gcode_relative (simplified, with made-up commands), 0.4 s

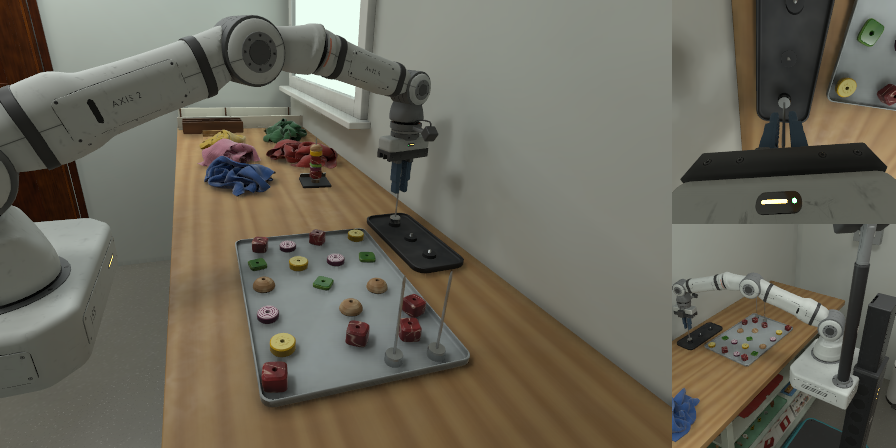R 776 206 107, 1 0 -100, -98 -20 -1, 13. Base. Camera 334 -575 412, 31 85 -42, 94 -33 4

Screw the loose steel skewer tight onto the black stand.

G91 G1 X-0.5 Y0.8 Z-0.8 A0.0 B0.0 C23.6 S13.4
